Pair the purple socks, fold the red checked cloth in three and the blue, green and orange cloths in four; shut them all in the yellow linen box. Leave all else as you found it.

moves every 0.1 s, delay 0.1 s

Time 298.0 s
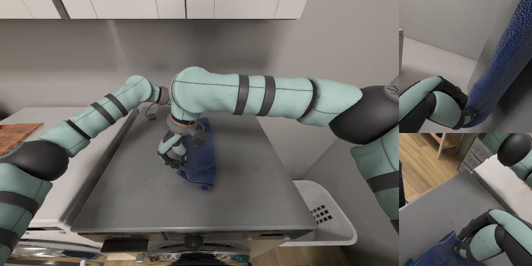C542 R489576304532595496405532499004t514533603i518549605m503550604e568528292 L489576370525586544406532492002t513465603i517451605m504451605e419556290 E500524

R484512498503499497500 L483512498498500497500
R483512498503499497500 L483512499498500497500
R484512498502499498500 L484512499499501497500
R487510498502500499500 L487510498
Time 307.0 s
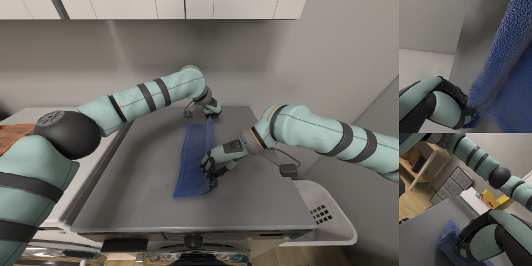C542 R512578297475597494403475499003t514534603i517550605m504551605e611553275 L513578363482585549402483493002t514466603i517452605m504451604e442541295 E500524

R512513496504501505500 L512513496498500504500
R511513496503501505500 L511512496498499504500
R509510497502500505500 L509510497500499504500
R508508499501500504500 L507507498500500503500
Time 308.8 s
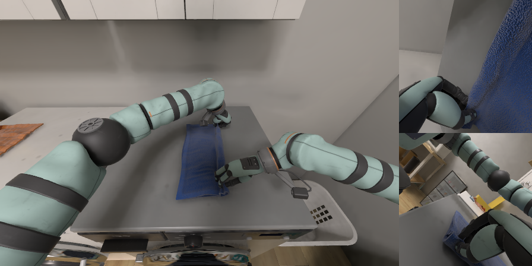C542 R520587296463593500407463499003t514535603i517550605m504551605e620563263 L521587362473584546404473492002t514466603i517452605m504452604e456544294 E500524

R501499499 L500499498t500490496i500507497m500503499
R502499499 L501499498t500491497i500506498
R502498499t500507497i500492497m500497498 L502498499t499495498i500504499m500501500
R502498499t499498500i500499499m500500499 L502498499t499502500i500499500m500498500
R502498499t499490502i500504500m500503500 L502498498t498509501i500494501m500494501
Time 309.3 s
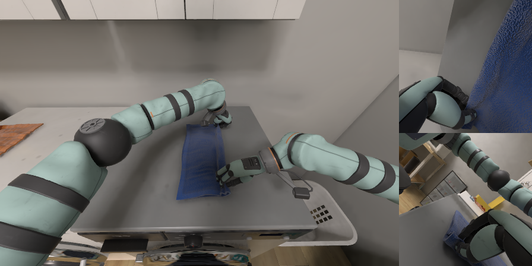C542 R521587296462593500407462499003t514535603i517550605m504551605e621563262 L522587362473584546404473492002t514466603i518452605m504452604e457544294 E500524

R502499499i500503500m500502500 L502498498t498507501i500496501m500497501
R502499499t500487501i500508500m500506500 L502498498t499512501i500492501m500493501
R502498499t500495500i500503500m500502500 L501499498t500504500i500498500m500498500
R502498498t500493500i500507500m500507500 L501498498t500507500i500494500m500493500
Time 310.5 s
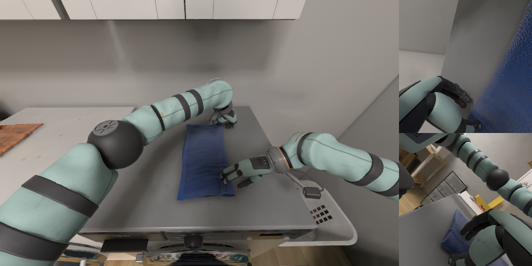C542 R526587296462593500407462499035t513515604i518564605m503564605e624562258 L527587362473584546404473492033t512483604i518438606m504438606e464544292 E500524

R506495500500500499500t500498500i500502500m500502500 L505494498t500502500i500499499m500499499
R503487503500500494500t500498500i500502500m500502500 L498486496499500496500t500504500i500497500m500497500
R500478505500500489500t500497500i500503500m500502500 L492478492499500491500i500498500
R498473506500500486500m500502500 L488474491499500489500t500503500i500497500m500497500e468491507
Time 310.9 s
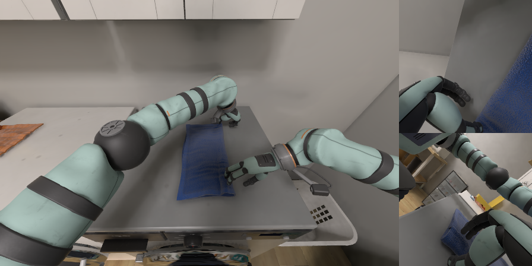C542 R529584297466594500406466499040t512513604i518566605m503566605e624559258 L529584362475585546403475493039t512486604i518435605m504435605e465543292 E500524

R498474507500501486500t500498500i500502500m500502500 L486474490498499489500m500498500
R500479509500506490500 L481479488496494492500t501502500i500498500m500498500
R502485511501512495500t500498500i500502500m500502500 L475485486495489494500t501502500i500498500m500498500
R503488512502515496500 L472487485495486495500
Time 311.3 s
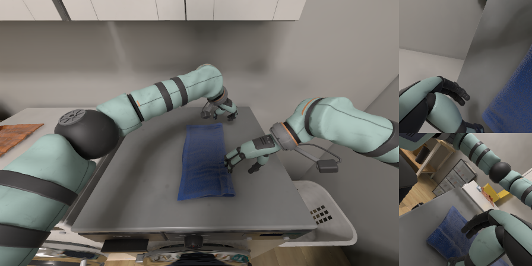C541 R530574301484599500401484502045t512511604i518568605m503568605e621548264 L524575358486589542401489489044t512489604i518432605m504432605e450539294 E500524

R503488512502515496500m500502500 L471488485495486496500t500502500i500498500m500498500
R502487512501515496500 L470488485495486496500
R502488512501514496500t500498500i500501500 L471488486495486495500t500502500i500498500
R502488512502514496500 L471488486495487495500m500499500
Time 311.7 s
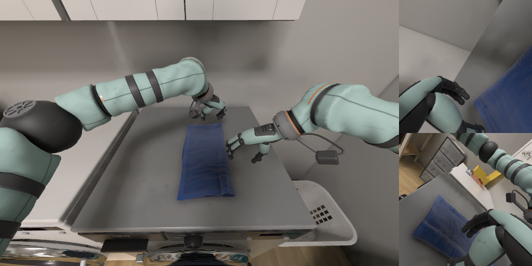C541 R532570307490599505404490525048t512509604i518570605m503570605e620542264 L512570352484593533405495469048t513491605i518430605m504430605e434534293 E500524

R502488512502515496500i500502500m500501500 L471487486495487496500t500502500m500498500
R502488512502515496500 L471487485495486496500i500499500e475486490
R502488512502515496500t501498500i500502500m500502500 L471487485495486496500t500502500i500499500
R502488513502515495500 L471488486495487496500t500501500i500499500m500499500
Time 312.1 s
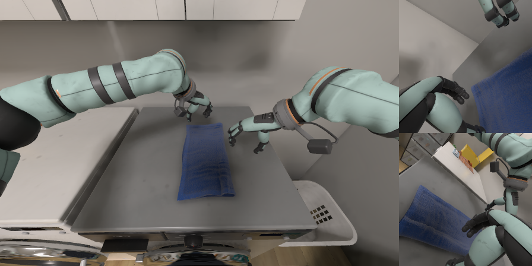C542 R533565313498600508411494545051t512508604i518571605m503571605e619537266 L500565346485596523413499450051t513493605i518429605m504428605e421529289 E500524

R502488513501514495500m500502500 L472488486495487496500t500501500i500498500m500499500
R502488512501514496500t500499500i500501500 L471488486495486496500t500501500m500499500
R502488511502514496500 L473488487495487496500
R501492506502509498500 L484492491497493497500
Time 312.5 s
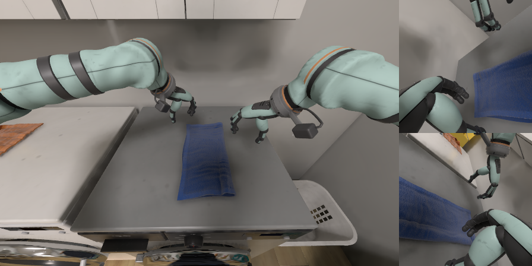C542 R535560319507599509423499564054t513506604i518572605m503573605e615532268 L487560339488598513426500433054t513494605i518427605m504427605e410524283 E500524

L495497496
R501499500500500500500
hold
hold
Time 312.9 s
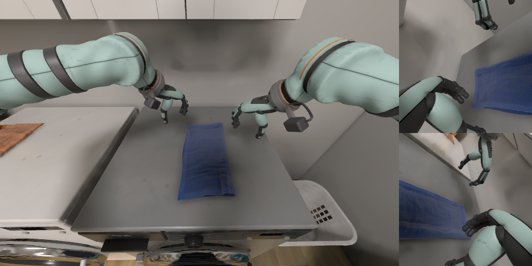C542 R536558321509599510429500570054t513506604i518573605m503573605e614530269 L483558337490599510430500429055t513494605i518427605m504427605e407523280 E500524

R497504501499504503500t500499500i500501500m500501500 L501504497499495497500t500501500m500499500
R494510504497509506500 L503509494497490494500t500502500i500499500m500498500
R493512505497512507500i500501500e496504505 L503512494497488492500
R493512505497512508500t500498500i500501500m500501500 L503512494497488492500i500499500
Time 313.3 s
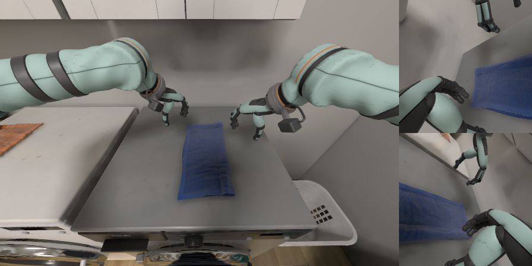C542 R534561322505600507433498575055t513505604i518574605m503574605e613531270 L484561336494600507435501424056t513495605i518427605m504426605e406523281 E500524

R492511505498511508500i500501500 L504511493497488492500i500499500
R493512506498511508500i500502500m500502500 L504512493497489492500t500501500i500499500m500499500
R494511506497511508500i500501500 L504512494498489492500
R493512505497511508500t500499500i500501500 L503512494498488492500t500502500i500498500m500499500
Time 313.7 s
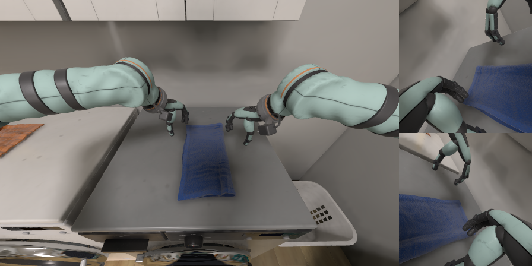C541 R531567325494600503448495585058t513504604i518575605m503575605e612534272 L486567334505600503451505413058t513496605i518426605m503425605e405525280 E500524

R493512505497512507500 L503511494497488492500m500499500
R493511505497512507500t500498500i500501500m500501500 L503512494497489492500m500499500
R493511505497511508500 L504512493497489492500m500499500
R493512504498511507500t500499500 L504512493497489493500
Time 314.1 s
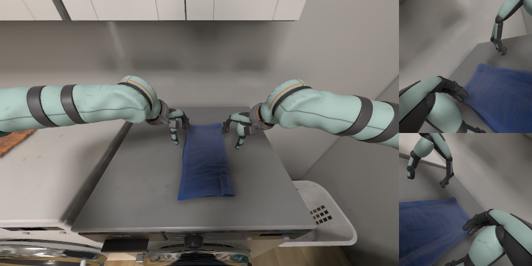C541 R528573328483599500465494594060t513503604i518576605m503576605e611537274 L488573332517599501468506405061t513497605i518424605m503424605e404528280 E500524

R495513503499508504500 L503513495498491496500
R495515502499505502500 L503514497499494499500
R495516501499505500500 L503515498499496500500
R496515501499505500500 L503516498499496500500
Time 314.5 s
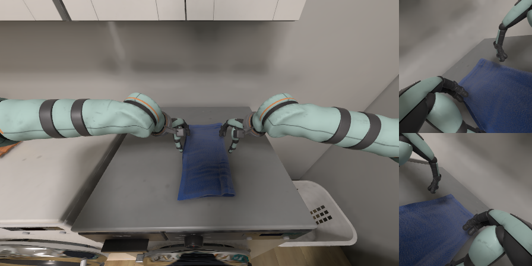C541 R525580330476597499477495597061t513502604i518576605m503576605e609541276 L490579330524597500481505402061t513498605i518424605m503424605e404530282 E500524

R495515501499504500500 L503516497499496500500
R496514501499504500500 L503514497499496500500
R497508500 L502508498
hold
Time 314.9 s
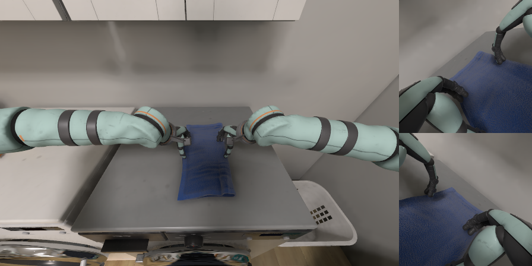C541 R523587331476597499484497599061t513502604i518576605m503576605e607545279 L491587329524597500488503401061t513498605i518424605m503424605e407534284 E500524

hold
hold
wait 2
R501498499
R501498499 L501498499
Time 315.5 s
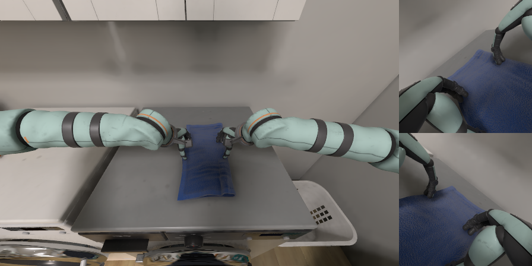C541 R523588331476597499485497599061t513502604i518576605m503576605e606545279 L491588329524597500488503401061t513498605i518424605m503424605e407534284 E500524

hold
hold
hold
R500501499 L500501499
R499504499 L500506499
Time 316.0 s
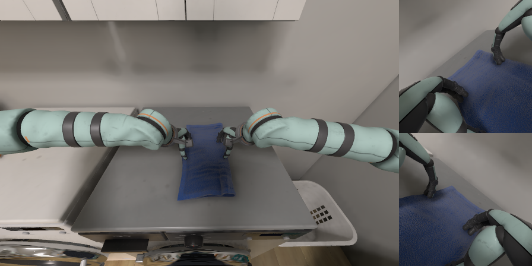C541 R523588331476597499485497599061t513502604i518576605m503576605e607545279 L492588329524597500488503401061t513498605i518424605m503424605e407534284 E500524

R499505499 L500509499
R500504499 L501509499
R500502499 L501508499
L500506499m500499501
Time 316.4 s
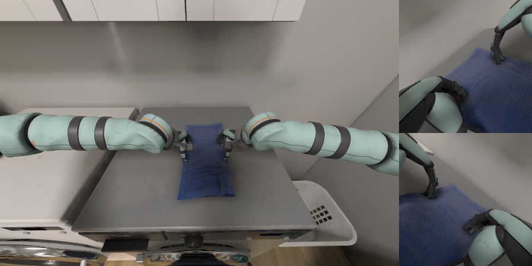C541 R523590331476597500485497599061t513502604i518576605m503577605e607547279 L492591330524597500488503401062t513498604i518424605m504424605e408536285 E500524

R500501500m500500501 L500504499
R500502500 L500503500
hold
L500503499
L500502499m499499501
Lt499501500
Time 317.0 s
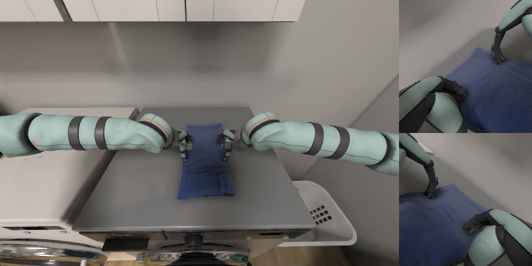C541 R523590331476597500485497599061t513502604i518576605m504576605e607547280 L492590330524597500488503401062t513498605i518424605m504424605e407536286 E500524

Rt500504500i500497500m500499500 Lt500496500i500503500m500501500
Rt500511500i500493500m500497500 Lt500489500i499507500m500504500
Rt500517499i499489500m500494499 Lt500482499i499511500m500506500
R499502499m500493500 Lt500483499i499510500m500507500
Rt500511499i500493500m500492500 Lt500486499i500509500m500508500
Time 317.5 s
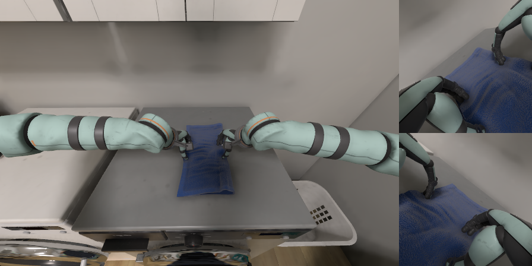C541 R523590331476597500485497599046t514512604i518568605m504574605e607547280 L492590330524597500488503401046t514488604i517431605m504426605e407536285 E500524

Ri500495499m500493500 Lt500493499i500506499m500508500
Rt499501500i500497499 Lt499498500i500503499
Rt499496500i500502500m500499500 Lt499505501i500498500m499502501
Rt499491501i500507501m499502501 Lt499511501i500493501m499497501
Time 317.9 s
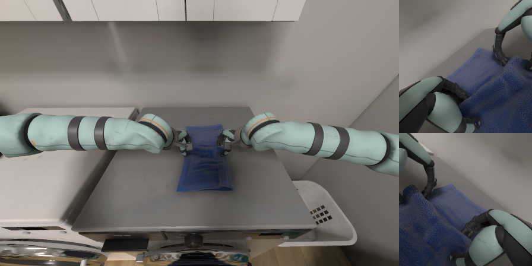C541 R523591331476597500485496599034t514519604i517562604m504568604e606547279 L492590330524597500488503401031t514479604i517438605m504433605e407536285 E500524

Rt499489501i500508501m499503501 Lt499513501i500492501m499496501
Rt499489501i500506500m499503501 Lt499513500i500493500
R500502500t499491500i500504500m499503501 Lt499511500i501495500m499496501
Rt499493500i500502500 Lt498509500m499496501
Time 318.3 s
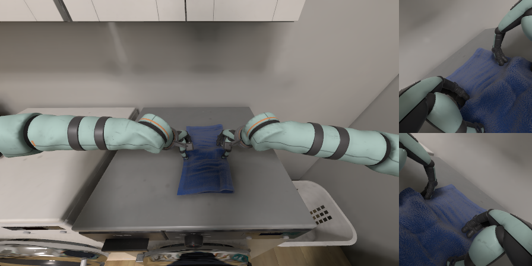C541 R523590331476597500485496599047t513510605i517570605m504569605e606547280 L492590330524597500488503401047t514490604i517430605m504431605e407536285 E500524

Rm500503501 Li500499500m499496501
Rt499504500i500498500m500500501 Lt499497500i500501500m500500501
Rt500513499i500493500m500497500 Lt500487499i500506500m500503500
Rt500520498i500489499m500495499 Lt501480498i500510499m500506499
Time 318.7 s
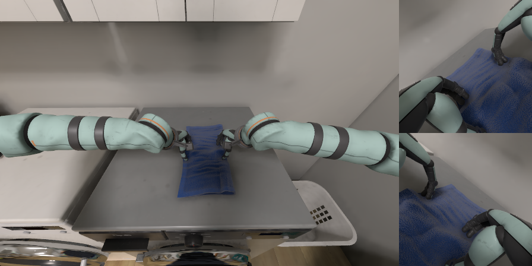C541 R523590331476597500485497599050t513507605i518570605m504570605e606547280 L492590330524597500488503401052t513494605i518429606m504431605e407536286 E500524

Rt500520497i500489499m500494499 L500503500t501480497i499511499
Ri500491499m500493500 Lt500484497i499510498m500508499
R500502499t500505499i500495499m500493500 Lt499493499i500506499
Rt500500501i500498500m499495501 Lt499499501i500502500m500505501
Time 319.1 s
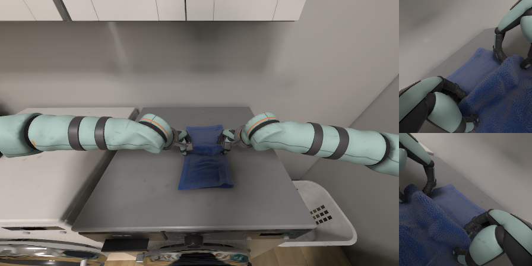C541 R523591331476597500485496599022t514527602i518559605m504564604e606547279 L492591330524597500488503401022t514473602i517440604m504437604e407536285 E500524

Rt499494502i500502501m499499501 L500502498t499506502i500498501m499500501
Rt499489502i500506501m499502501 Lt499512502i500495501m499497501
Rt499488502i500506501m500503501 Lt499513502i500494501m499497501
Rt499488501i500506500 Lt499513501m499497501
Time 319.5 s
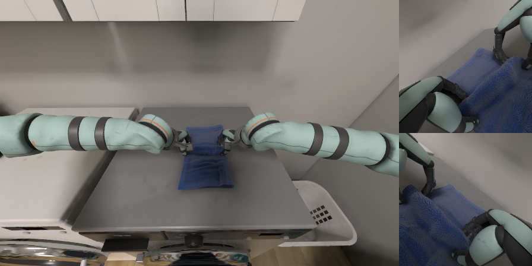C541 R523591331476597500485496599027t513522604i518561605m504563604e606547280 L492591330524597501488503401027t514478603i517439605m504437604e407536285 E500524

Rt499490501i500505500m500503501 Lt499511501i501496501m499497502
Rt499491500m499503501 Lt499509501i501497500m499496502
Rt499493500 Lt499508501
Rt499503500i500499500m499501501 L500504500t499501500i500501499m500499501
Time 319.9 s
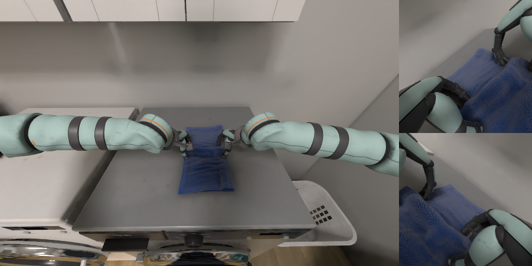C541 R523591331476597500485496599039t513513604i518566605m504564605e606547280 L492590330524597500488503401039t513487605i518434606m503437605e408536286 E500524

Rt500512499i500494499m500498500 Lt499494499i499504499m500501500
Rt501519497i500490499m500496500 Lt500486498i499508499m500503500
R501502500t501520496i500489498m500495499 L500503500t501480496i499512498m500505499
Rt501515496i500491498m500494499 Lt500482496
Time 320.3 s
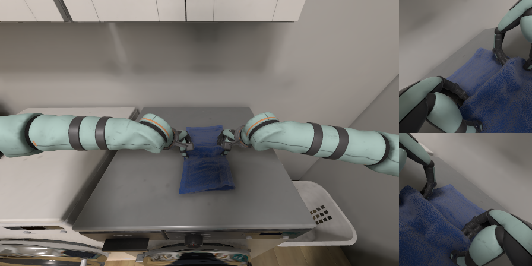C541 R523591332476597500485496599024t514524603i518560605m504563604e606547280 L492591330524597500488503401030t514481604i517439604m504438604e408536286 E500524

Rt500506498i500495499 Lt500487497i500508499m500506500
R500501498t500503499m499495500 L499502498i500506499m500505500
Rt499501500 Lm500505500
Rt500506499i500495499m499495500 L500503498t500494499i500506499m499505500
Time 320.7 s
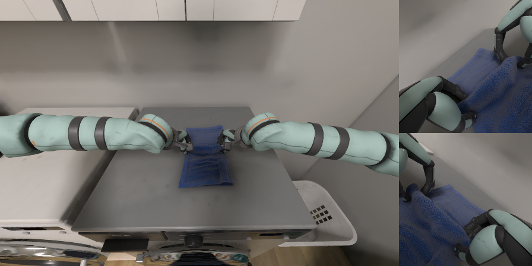C541 R523591331476597500485496599013t514531602i518555604m504559604e606547279 L492591330524597500488503401011t514468601i517446604m504443603e407536285 E500524

R500502499t500507498i500494499m500494500 Lt500495499
Rt500506498 Lt500497500i500504500
Rt499504499i500496499m500496500 Lt499500501i500503500m500503501
Rt500508497i499494498m500495499 Lt500497499i500504499m500504500
R500503499t500509497i499493498m500494499 Lt500498499
Lt500493497i500507498m500505499
Lt500490497i500509498m500506499
Rt500509497i500493498
hold
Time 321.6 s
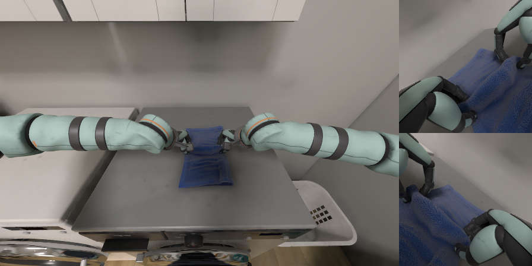C541 R523591331476597500485496599010t514532602i517554604m504556604e606548280 L492591330524597501488504401008t514468602i518449604m504446604e408537285 E500524

Ri500492498 L499503499t500489496i499509497m499505499
Rt500510497m499494499 Lm499506499
hold
R500502499
hold
Rt500510496i500491498m500494499
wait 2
Rt500511496m500493499
Ri499491497
Rm500493498
Rt500512496
hold
R501500498 L499501498
R501496498 L499497498
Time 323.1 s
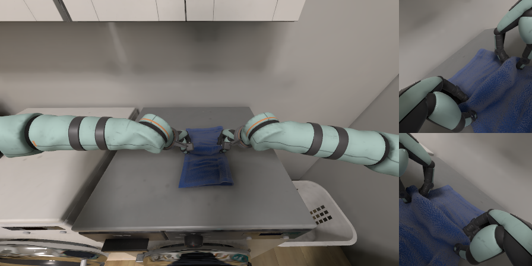C541 R523591331476597500485496599009t514532603i517553605m504555605e606548280 L492591330524597501488504401007t514468603i517449605m503447604e407536285 E500524

R501493499 L499493499i500510497
R500489498m500493498 L499490499t501488496
R500488498 L499488498m501505499
R501488498t500513495i500490497 L499488498
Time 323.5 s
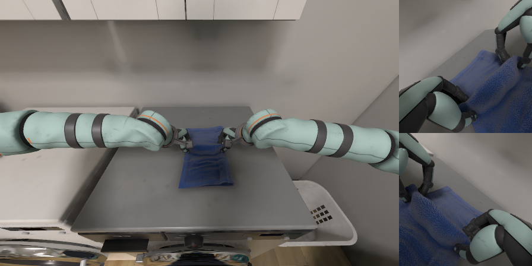C542 R523588330476597499485497599009t514532603i517553605m504554605e607545279 L492588329524597500488503401007t514468603i517449605m503449604e407535284 E500524

R501488498 L499489499t500487495i500510496
R500489499 L499489500t500487495i500511496m500505498
R500486499 L499486499
R500481499 L500481499
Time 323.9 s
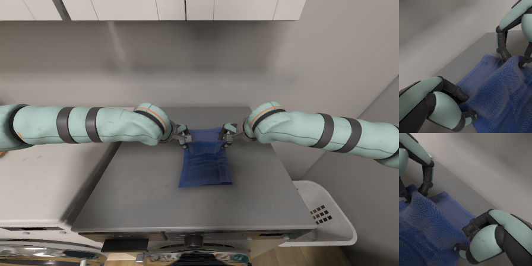C541 R523583330476597499485497599008t514532603i518552605m504554605e607543279 L491583330524597500488503401007t514468603i518449605m504449605e407532284 E500524

R500477499 L500478499
R500477499 L500476499
R500477498 L499476499
R500476498 L499476499
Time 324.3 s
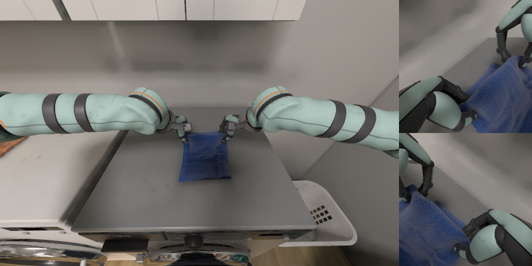C541 R523574330476597499485497599008t514532603i518552605m504554605e606538278 L492575330524597500488503401007t514468603i518449605m504449605e407527282 E500524

R500476499 L500477499
R500476499 L500477499
R500477499 L500477499
R500477499 L500477499
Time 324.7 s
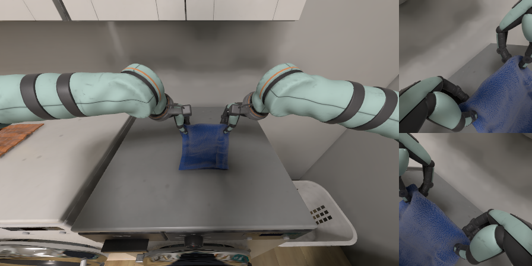C541 R523564330476597499485497599008t514532603i518552605m504554605e606533278 L492565330524597500488503401007t514468603i518449605m504449605e407522281 E500524

R500476499 L500476499
R500476499 L499476499
R500476499 L499476499
R500476499 L500476499
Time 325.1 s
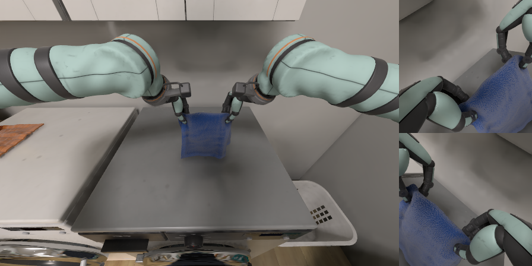C541 R523555330476597499485497599008t514532603i518552605m504554605e604528277 L492555330524597500488503401007t514468603i518449605m504449605e408518279 E500524

R500482498 L500482499
R500491499 L500491499
hold
L499499499
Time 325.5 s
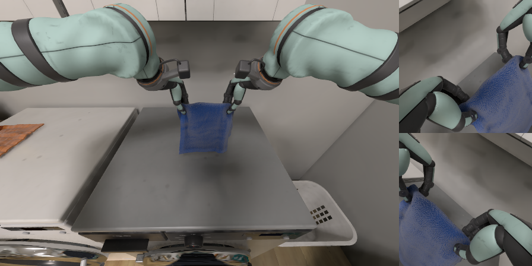C541 R523548330476597499485497599008t514532603i518552605m504554605e603525277 L492548330524597500488503401007t514468603i518449605m504449605e409515279 E500524

hold
hold
R500498498
hold
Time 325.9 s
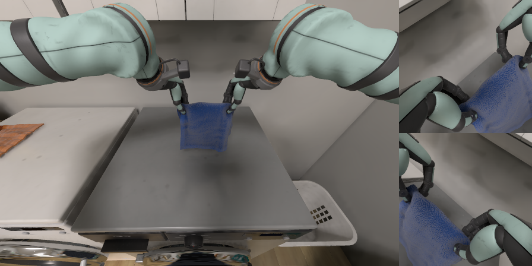C541 R523548330476597499485497599008t514532603i518552605m504554605e603525277 L491548330524597500488503401007t514468603i518449605m504449605e409515278 E500524

hold
hold
hold
hold
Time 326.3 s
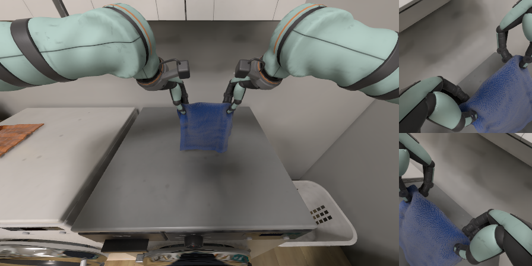C541 R523547330476597499485497599008t514532603i518552605m504554605e603525277 L491548330524597500488503401007t514468603i518449605m504449605e409515278 E500524

hold
hold
hold
hold
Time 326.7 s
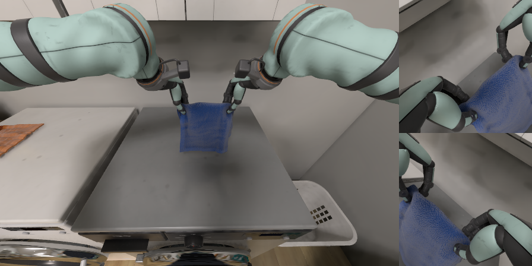C541 R523547330476597499485497599008t514532603i518552605m504554605e603525277 L491548330524597500488503401007t514468603i518449605m504449605e409515278 E500524

hold
hold
hold
hold
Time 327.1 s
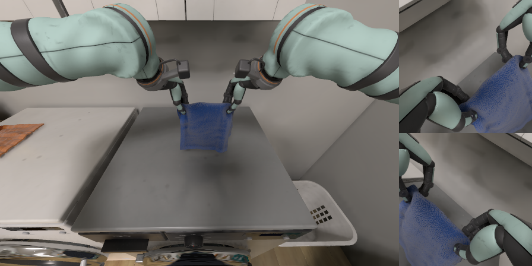C541 R523547330476597499485497599008t514532603i518552605m504554605e603525277 L491548330524597500488503401007t514468603i518449605m504449605e409515278 E500524

hold
hold
hold
hold
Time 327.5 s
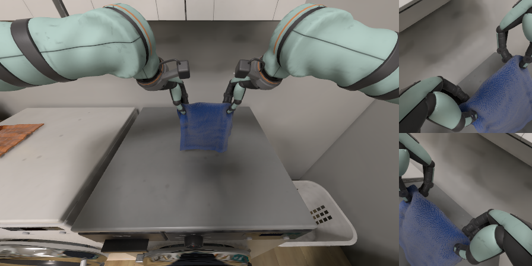C541 R523547330476597499485497599008t514532603i518552605m504554605e603525277 L491548330524597500488503401007t514468603i518449605m504449605e409515278 E500524

hold
hold
hold
hold
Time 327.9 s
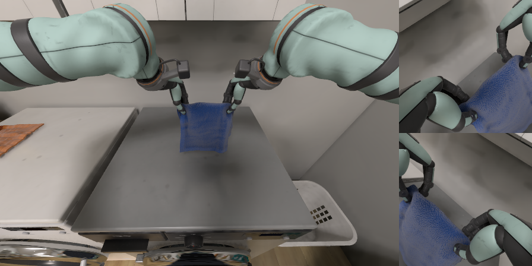C541 R523547330476597499485497599008t514532603i518552605m504554605e603525277 L491548330524597500488503401007t514468603i518449605m504449605e409515278 E500524

hold
hold
hold
hold
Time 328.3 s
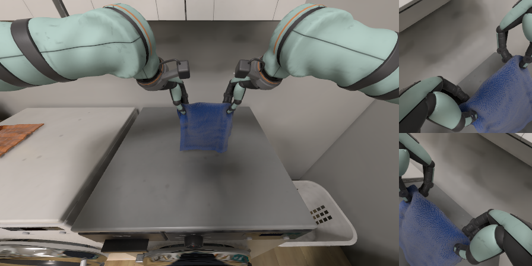C541 R523547330476597499485497599008t514532603i518552605m504554605e603525277 L491548330524597500488503401007t514468603i518449605m504449605e409515278 E500524

hold
R491488495500502499500 L491488497501501500500
R481478492500504499500 L482477495501503500500
R477474491501504499500 L477474494500503500500
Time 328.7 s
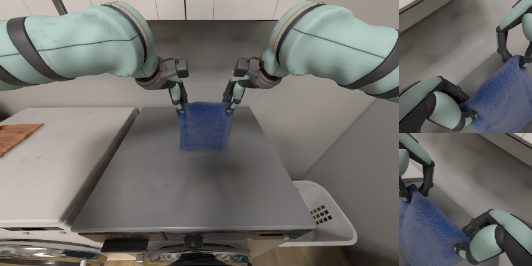C542 R521546329476597499486497599008t514532603i518552605m504554605e601523277 L490546329523597500487503401007t514468603i518449605m504449605e407515277 E500524

R477475490501503500500 L477474494500503500500
R478475491500504500500m500493498 L478474495500504501500
R479475491500504499500 L479475495500504501500
R479475491501503499500 L480475495500503500500
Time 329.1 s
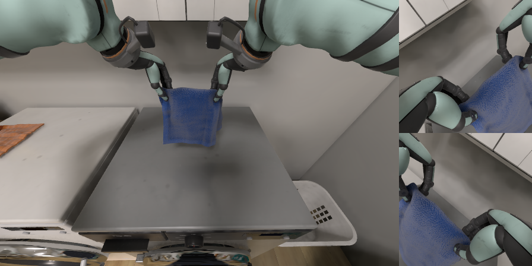C541 R512535326477597501492497600008t514532603i518552605m504554605e592514279 L480535328523597499482503402007t515468603i518449605m504449605e402513272 E500524

R480477491501503500500 L481476495500503500500m500505498
R488485494 L488484496
R497494497500501500500
hold
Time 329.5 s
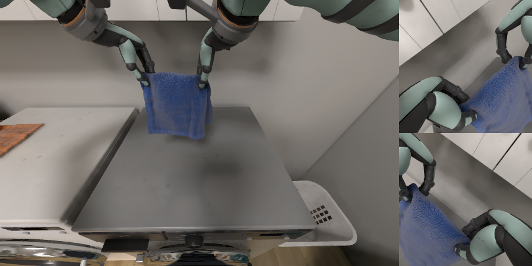C541 R504527323478598503496496600008t513532603i518552605m504554605e584507279 L473527326523597498478503403007t515468603i518449605m503449605e398512268 E500524

hold
hold
hold
hold
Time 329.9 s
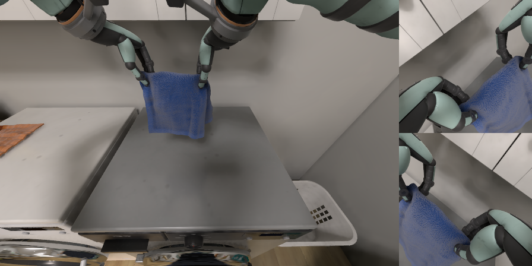C541 R504527323478598502496497600008t513532603i518552605m504554605e583507279 L473527326523597498478503403007t515468603i518449605m503449605e398511268 E500524

R501498498 L501498498
hold
hold
hold
